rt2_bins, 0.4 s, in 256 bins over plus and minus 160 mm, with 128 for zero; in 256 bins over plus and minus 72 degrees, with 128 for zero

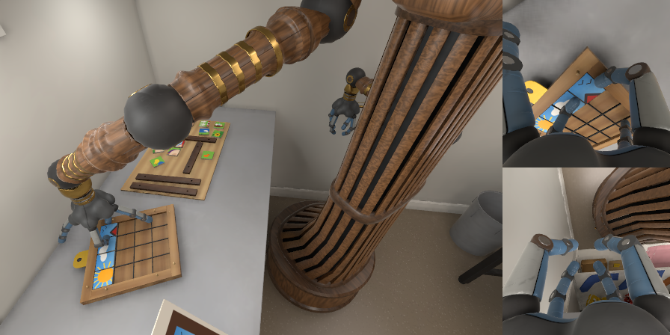R 265 -241 23, 0 0 -100, 1 100 0, 50, tips 0 -35 178, 35 0 179, 0 35 179, -35 0 179. L 282 896 25, 0 0 -100, 96 -29 0, 46, tips 0 33 163, 136 0 165, 0 -32 163, -136 0 165. Base. Camera -362 755 785, 59 -41 -70, -56 -83 2

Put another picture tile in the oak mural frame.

0 128 128 128 128 128 128 191 128 128 128 128 128 128 128 128 128 128 128 128 129 128 139 128 128 128 183 128 131 130 129 128 127 128 127 130 126 128 127 128 128 128
